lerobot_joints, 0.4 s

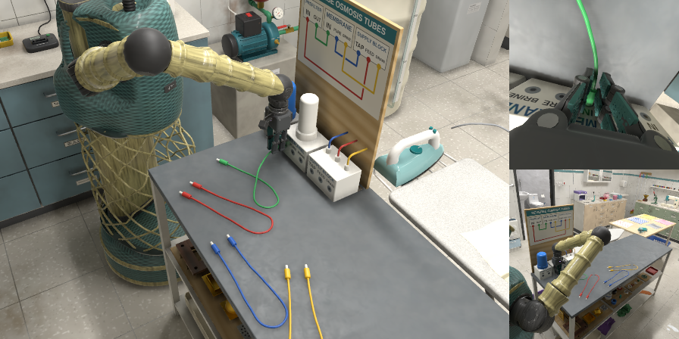R joints 125 17 52 111 -63 -57 9, 641 37 52, 0 0 -100, -91 42 0, 14. Torso joints 574. Camera 1342 -1106 1122, -43 62 -66, 82 57 1
{"j1.pos": 124.7, "j2.pos": 17.4, "j3.pos": 51.9, "j4.pos": 111.0, "j5.pos": -63.3, "j6.pos": -57.3, "j7.pos": 8.7, "grip.pos": 12, "t1.pos": 573.7}

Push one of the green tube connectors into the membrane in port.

{"j1.pos": 124.8, "j2.pos": 17.5, "j3.pos": 51.9, "j4.pos": 111.0, "j5.pos": -63.3, "j6.pos": -57.3, "j7.pos": 8.7, "grip.pos": 29, "t1.pos": 573.9}
